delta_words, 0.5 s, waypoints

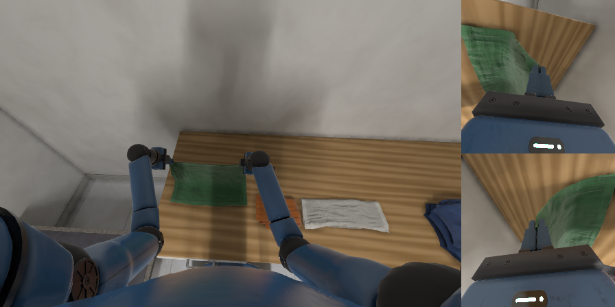R 69 774 479, -17 88 44, -10 43 -90, 6. L -297 766 499, 22 88 42, 0 -43 90, 3. Base. Head 3 54. Camera 1757, 0 81 58, 100 0 0

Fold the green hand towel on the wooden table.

R right 2 down 34 away 44 tipaway 1 close 6 L right 2 down 35 away 44 tipaway 1 close 1 B500500500 E500500
